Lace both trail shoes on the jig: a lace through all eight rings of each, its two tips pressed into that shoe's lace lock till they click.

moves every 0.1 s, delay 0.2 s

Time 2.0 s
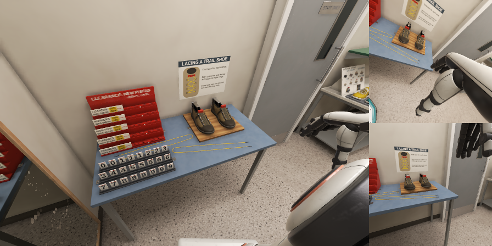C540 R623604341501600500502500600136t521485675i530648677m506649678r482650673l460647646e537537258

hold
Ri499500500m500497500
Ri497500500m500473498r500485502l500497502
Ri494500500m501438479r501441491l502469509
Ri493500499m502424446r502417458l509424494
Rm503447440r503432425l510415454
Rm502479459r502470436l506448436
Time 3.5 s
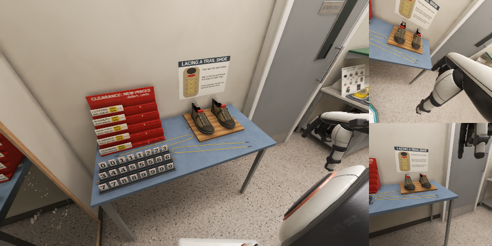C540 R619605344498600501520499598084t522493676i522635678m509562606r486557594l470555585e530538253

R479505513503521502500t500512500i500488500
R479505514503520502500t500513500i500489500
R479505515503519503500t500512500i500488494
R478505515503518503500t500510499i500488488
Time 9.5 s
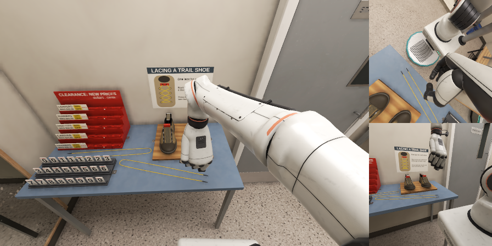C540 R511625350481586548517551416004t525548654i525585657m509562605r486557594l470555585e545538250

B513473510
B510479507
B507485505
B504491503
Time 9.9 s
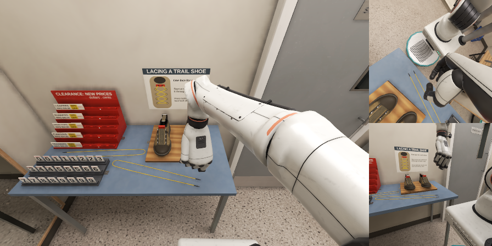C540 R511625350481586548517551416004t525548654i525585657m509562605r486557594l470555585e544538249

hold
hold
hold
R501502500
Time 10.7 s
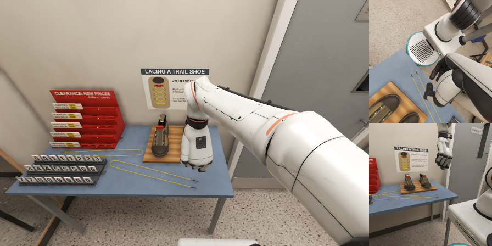C540 R511625350482586548517551416004t525548654i525585657m509562605r486557594l470555585e543539249

R500526500e500521501
R500524500e500520500
R501520499e500520499
R501517499e500520499
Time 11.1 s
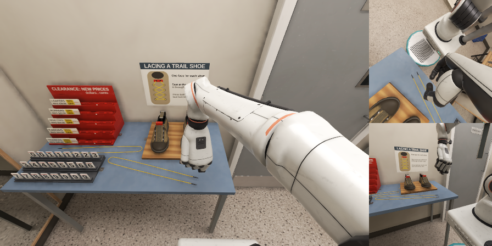C540 R511626350482586548517551416004t525548654i525585657m509562605r486557594l470555585e543539250

R501518500e500520500
R501521500e500521501
R501520500e500521500
R500520500e500521500
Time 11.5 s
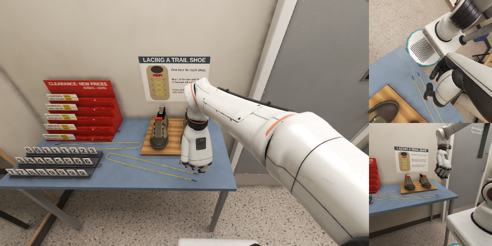C540 R511626350482586548517551416004t525548654i525585657m509562605r486557594l470555585e543539249

R500519500e500521500
R501520500i501500500e500521500
R501520500e500521500
R501520499i499500500e500521500
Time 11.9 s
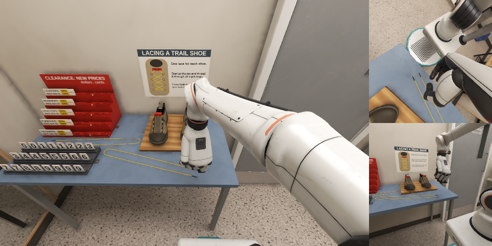C540 R511626350482586548517551416004t525548654i525585657m509562605r486557594l470555585e543539249

R500520499i499500500e500520500
R500518500e500520500
R501513500e500520499
R501507500e500513499
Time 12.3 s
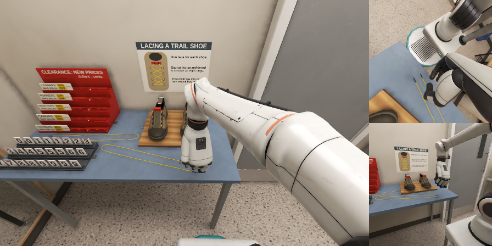C540 R511626350482586548517551416004t525548654i525585657m509562605r486557594l470555585e543539249

hold
hold
R501509504493506499500
R502517508486513499500
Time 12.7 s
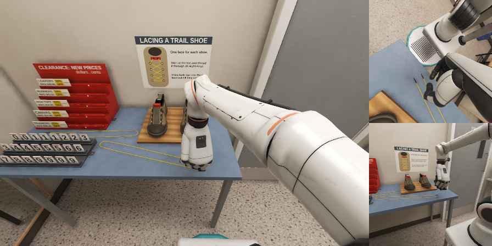C540 R511624350482585549517551416004t525548654i525585657m509562605r486557594l470555585e543538249

R502524513482517498500
R502527515479520498500
R502529516478520498500
R503528515479519498500
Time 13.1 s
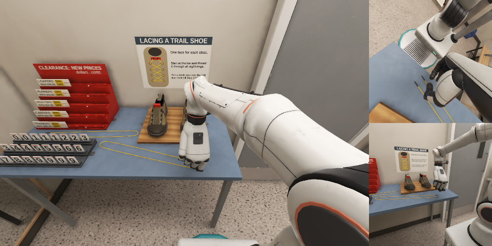C540 R512633353492595531500531405004t525548654i525585657m509562605r486557594l470555585e537538272

R503523512484516499500
R503517509488512499500
R502509504494506500500
R501503501499502500500
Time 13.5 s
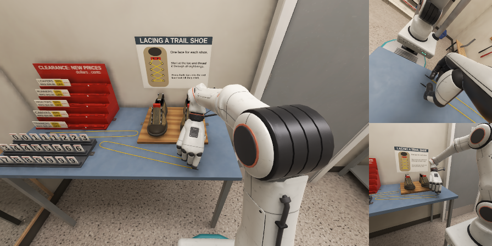C540 R513644358500600503474503403004t525548654i525585657m509562605r486557594l470555585e534545295

hold
hold
hold
hold
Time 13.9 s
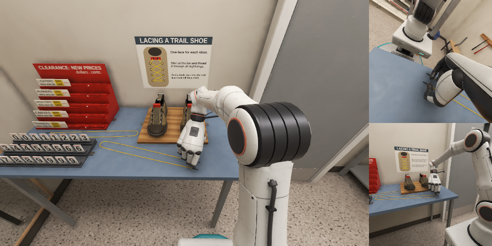C540 R514646358500600500470500404004t525548654i525585657m509562605r486557594l470555585e534546297

hold
R502499498
hold
hold
hold
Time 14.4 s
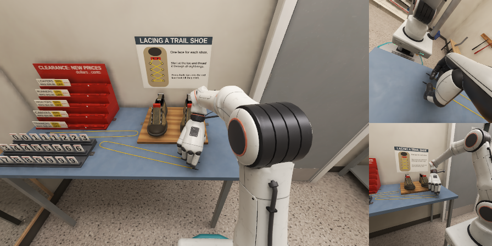C540 R514645358500600500471500404004t525548654i525585657m509562605r486557594l470555585e534545296

R498502503500498500500
R495505506500497500500
R496506504
R499504501500499500500
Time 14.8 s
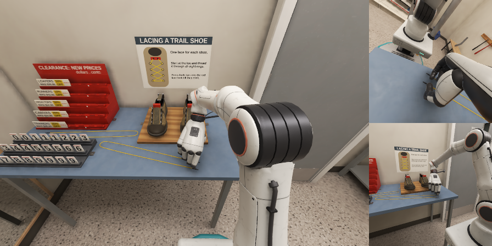C540 R513646359500600500472500404004t525548654i525585657m509562605r486557594l470555585e534547298

R501505499
R501507499
hold
R501501499i501500500
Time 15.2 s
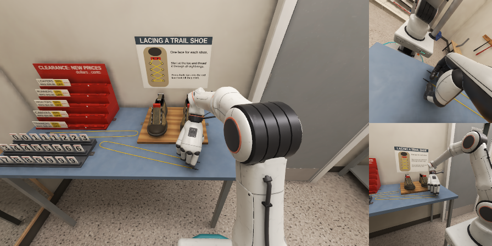C540 R512649360500600499474500404004t525548654i525585657m509562605r486557594l470555585e533547300

R501500499
Ri500500501
hold
Ri499500501
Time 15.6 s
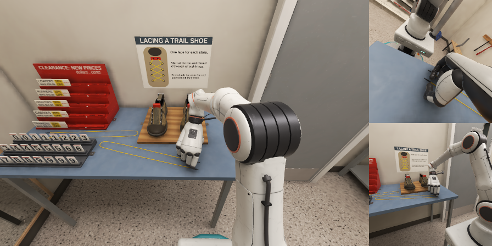C540 R513650360500600499474500404003t525548654i526584656m509562605r486557594l470555585e533547300

hold
Ri499501500
hold
R500501500i499501501
R500502500
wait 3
R499502500t499505500i500496501
R498502500
Rt500504500i500496501
Rt500503500i500496501
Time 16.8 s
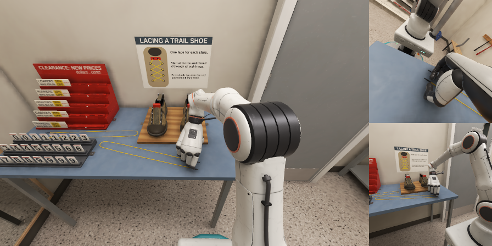C540 R512650360500600499473499404000t524551654i526582656m509562605r486557594l470555585e533547300

hold
Rt500503500i500496501
Rt500503500i500496501
Rt500503500
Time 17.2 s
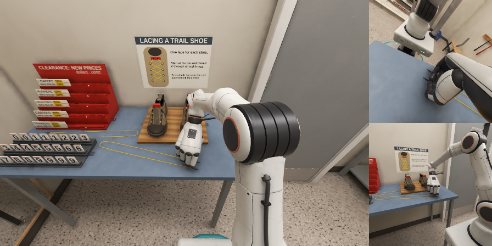C540 R512650360500600499473500404000t524555654i526578656m509562605r486557594l470555585e533547300

Rt500504500
R501501500t501506497i501495498m500500498r500500498l500500498
R501499500t502512493i502488493m500499495r500500496l500500496
R501495500t503519489i504482489r500500496l501500496
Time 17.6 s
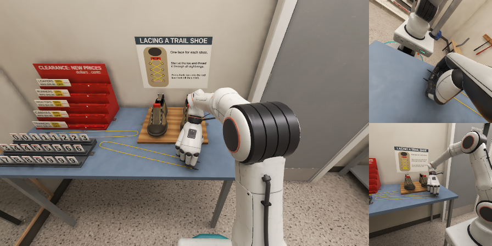C540 R512650360500600500473500404000t524557655i526575656m509562605r486557594l470555585e533547300

R504488499m500500495r500500496l501501496
R506485498i504482489m500500495r500500496l501501496
R504489498t503519489r500500496
Rm500500496r500501496l500501497
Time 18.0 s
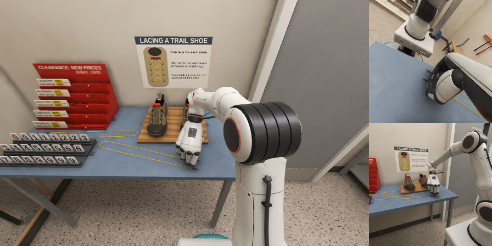C540 R513647360500600500473500404000t524558655i526575656m509562599r486557589l470556580e534546298

Ri504482488m500500496r500501496l500501497
hold
R501498500501498500500m500501496r499501496l500501497
R503489502505488497500
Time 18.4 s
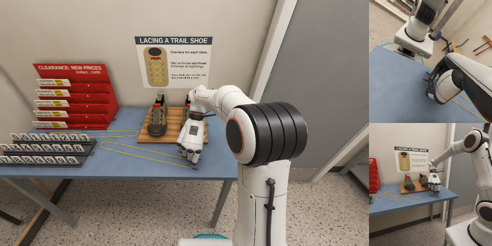C540 R513645360500600500474500404000t524557655i526575656m509562593r486558583l470557575e534546298

R504479505511476494500
R506470508515465491500m500501498r500502499l500501499
R508466509517459489500
R509466510516457489500
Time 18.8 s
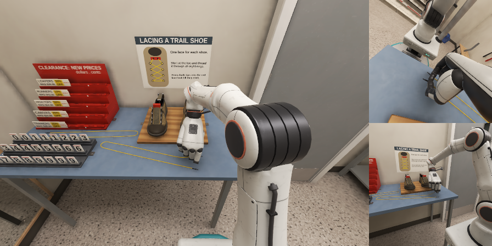C540 R515639362504599512499512401000t524557655i526575656m509563590r486558580l469559573e532543290

R510471511513459489500r499502499
R511476513509459488500
R511480513504460487500
R511485514500460486500
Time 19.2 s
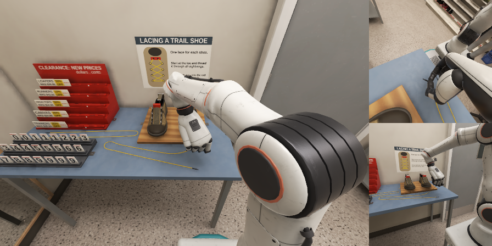C540 R518625369503593536560527425000t524557655i526575657m509564589r486561580l469559572e534538274

R511489515498461485500
R511492517496460484500
R511493518495458483500
R511494518494456482500
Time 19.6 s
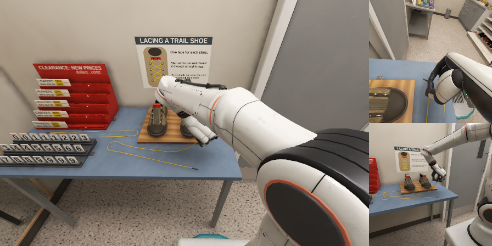C540 R523619376500593536596510475000t524558655i526575657m509564589r485561579l469559572e537537266

R512493518495455482500
R512493519496454484500
R511493518497455486500
R510493517498457487500
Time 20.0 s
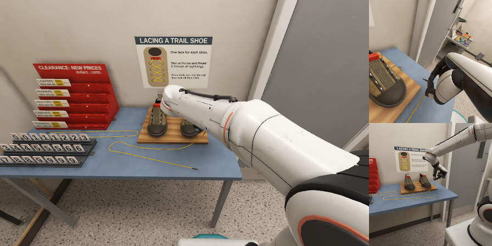C540 R527616384504596527589485542000t524558655i526575657m509564589r485561579l469559572e541537256

R509494516498460489500
R504493516499466491500
R497491517500473493500
R487491517500482496500
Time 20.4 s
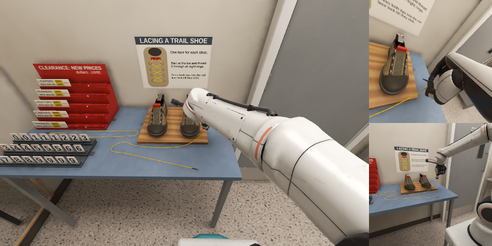C540 R531615391507597523544476587000t524558655i526575657m509564589r485561579l469559572e543538248

R478492517501490498500
R473495516
R474500514501499500500
R482511510
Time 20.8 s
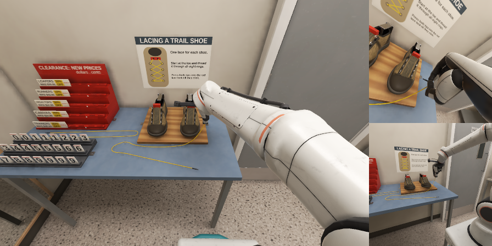C540 R523611399508597524521475595000t524558655i526575657m509564589r485561579l469559572e541537254

R492525505
R499530503
R502527502
R502517506
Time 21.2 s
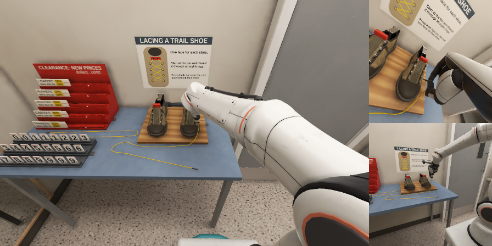C540 R517619403508597524520475595000t524558655i526575657m509564589r485561579l469559572e540537261

R501506513
R502500513
hold
R501498500
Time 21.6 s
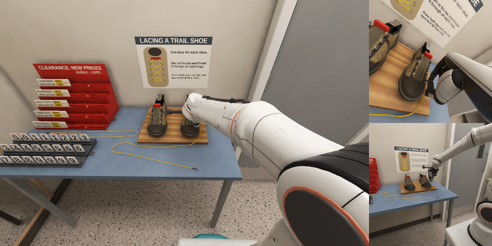C540 R517625407507597524520475595000t524558655i526575657m509564589r485561579l469559572e538537266

hold
hold
hold
R499500500
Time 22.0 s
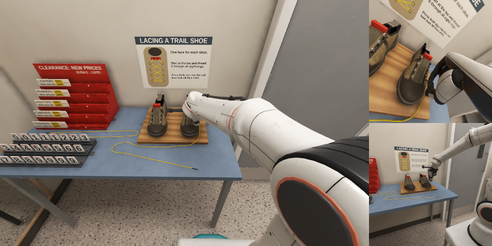C540 R517625408507597524520475595000t524558655i526575657m509564589r485561579l469559572e538537266

R490500500500502497500
R482501499500504494500
R482505500500503494500
R490509502500502497500
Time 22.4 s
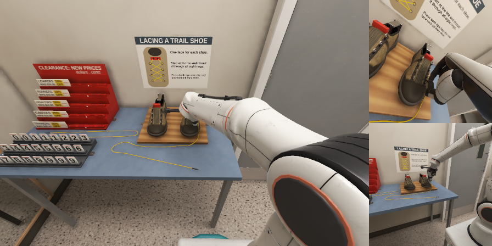C540 R513625408512596524522474594000t524558655i526575657m509564589r485561579l469559572e537538268

R496507502500501499500
hold
hold
hold
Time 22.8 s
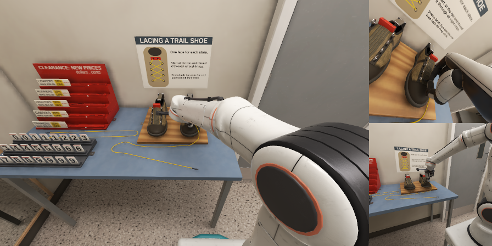C540 R510628409515596524523473593000t524558655i526575657m509564589r485561579l469559572e535538272

hold
R500500499
R500501500
R499501500
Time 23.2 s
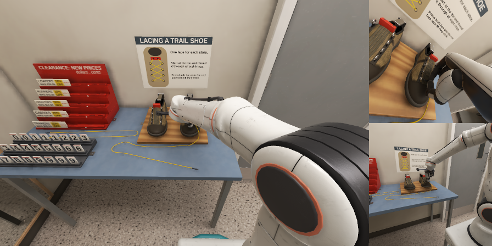C540 R510628409515596524523473593000t524558655i526575657m509564589r485561579l469559572e535538272

R498500500
R496499500
R495500500
hold
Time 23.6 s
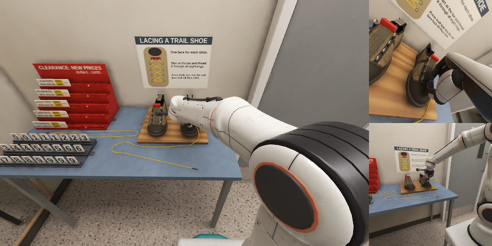C540 R509628409515596524523473594000t524558655i526575657m509564589r485561579l469559572e535538272

hold
hold
R497499500
R493500501
R494500500
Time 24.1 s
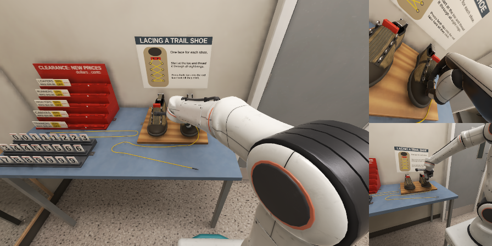C540 R508628409515596524523473594000t524558655i526575657m509564589r485561579l469559572e534538273

hold
hold
R500499499
R502499499
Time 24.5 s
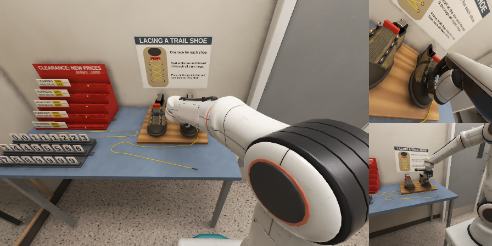C540 R507629409515596524523473593000t524558655i526575657m509564589r485561579l469559572e534538274

R503499499
R502500500
hold
R499500500
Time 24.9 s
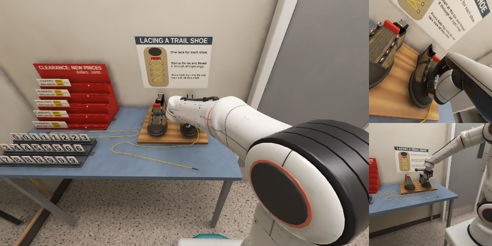C540 R508629409515596524523473594000t524558655i526575657m509564589r485561579l469559572e534538273

R497499500
R496500500
hold
hold
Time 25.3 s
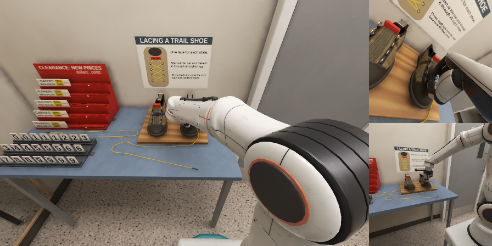C540 R507629410515596524523473593000t524558655i526575657m509564589r485561579l469559572e534539274

hold
R496499500
R492499501
R494500501
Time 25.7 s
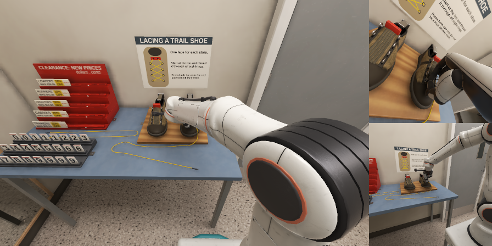C540 R505629410515596524523473594000t524558655i526575657m509564589r485561579l469559572e533539274

hold
R499500500
hold
Rt504519489
Rt503513492i503488492m500500503r500499502l501499502
Rt502501497i501500497m499498510r500498505l501498505
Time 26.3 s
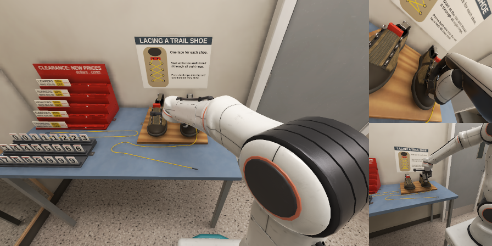C540 R504629410515596524523473594000t523558655i526575657m509564589r485561579l469559572e533539275

Rt501492501i499509500m500497512r501495510l502496508
Rt500490501i497511501m500499512r500497511l501497509
Rt501489502i497511502m500501508
Rt502492501i497507501r500500503
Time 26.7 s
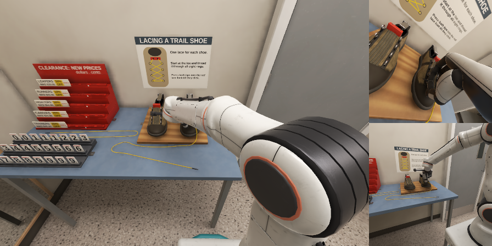C540 R504629410515596524523473593000t523555654i527579655m509561600r486557588l470556579e533539275

Rt501499500r500501502l500500502
R501498500t500502500
R502494498i498503502
R505489496
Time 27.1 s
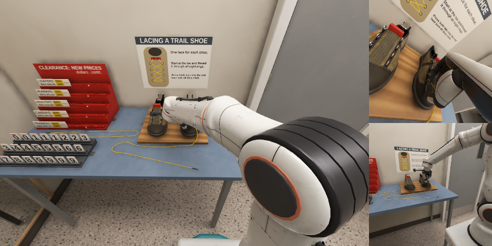C540 R504629410515596524523473593006t525547655i525586656m509562606r486557593l469555584e533539275

R507488496i500499500l501500500
R508490496i500497499
R505494497
Ri500498499
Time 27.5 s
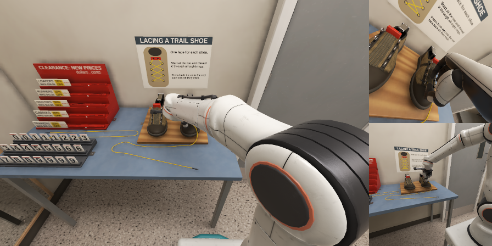C540 R506625409515596524523473593005t524548655i525588657m509562606r486557594l470555585e534538272

hold
hold
Ri500499500
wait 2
R492503500505497492500
R483506500509493484500
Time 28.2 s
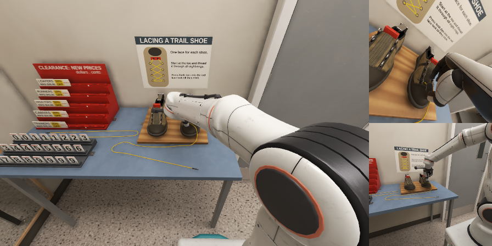C540 R506624408515596524523473594004t524549655i525586657m509562606r486557594l470555585e535538272

R480508500509493483500
R485508501508495486500
R493510502505497492500
R499512502
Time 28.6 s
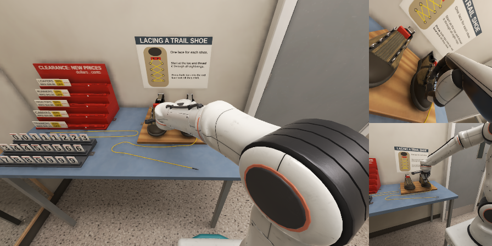C540 R500626409532588536508459591004t524549655i525586657m509562606r486557594l470555585e530539275

R503508501
hold
hold
hold
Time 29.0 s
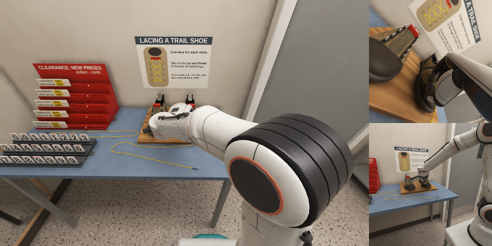C540 R500630410535585539505456590004t524549655i525586657m509562606r486557594l470555585e529540277

hold
R500498501t500505500i501495500
R500498502
Ri501495500
Rt500503500i500495500
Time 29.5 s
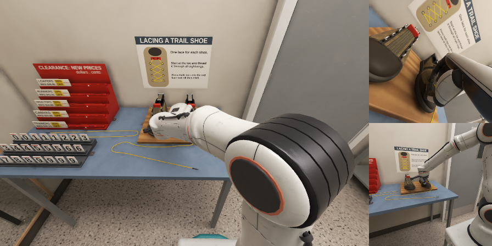C540 R499630411535585539505456590000t524551655i526583657m509562606r486557594l470555585e529540278

Rt500503500i500495500
Rt500504500i500495500
Rt500504500i501496500
Rt500501499i500498499
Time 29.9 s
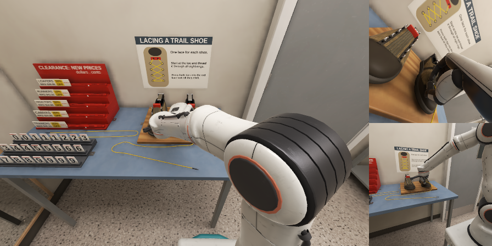C540 R499630411535585539505456590000t524555655i526577657m509562606r486557594l470555585e529540278

Rt501505497i501494497m500500497r500500497l500501497
Rt501508495i501491495m500499495r500500496l501500496
Rt501509495i502491495r500500496l501501496
Rm500500495r500500496l501501496
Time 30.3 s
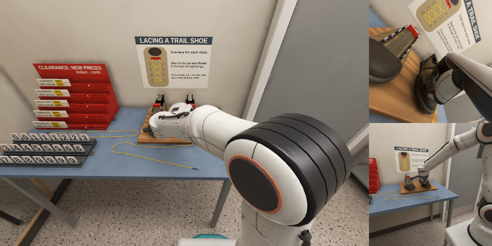C540 R499630411535585539505456590000t525557655i526575657m509562604r486557592l470556583e529540278

R500498499501500501500m500500495r500500496l501501496
R495498500502500506500m500500496r500501496
R489498502502500511500m500500496r500501496l500501497
R488497502503500512500m500500496r500501496l500501497
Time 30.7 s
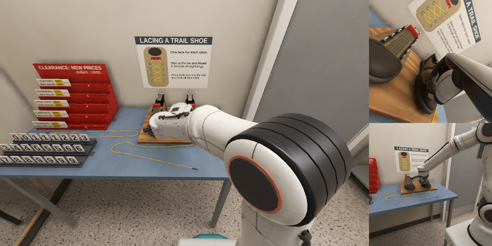C540 R499630411533585540506456589000t525557655i527575657m509562597r486557587l470557578e529540277

R490497501503500511500
R494499500501500507500m500500496r500501496l500501497
R499499500
Rm500501497r499502498l500501498
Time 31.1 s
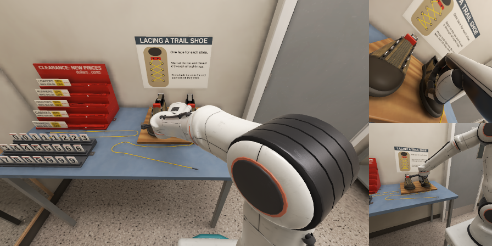C540 R493630412519588543513454588000t525557655i527575657m509562593r486558583l470558575e530539277

hold
Rm500502499r499502499
hold
R499499495498494500500
R496498488492482499500
